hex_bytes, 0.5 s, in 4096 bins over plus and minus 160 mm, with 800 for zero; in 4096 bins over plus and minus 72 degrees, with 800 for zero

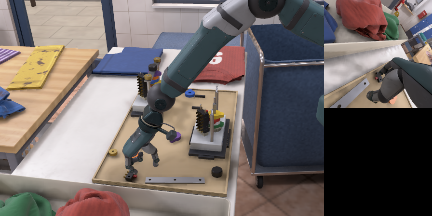R -90 750 918, 22 96 16, -95 24 -18, 30, tips 15 15 124, 15 78 125, 6 44 74. Base. Camera 805, -3 52 86, 100 5 0

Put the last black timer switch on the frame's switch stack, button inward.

8198328118087FB7F4AEB800800800800800800800800800800800800
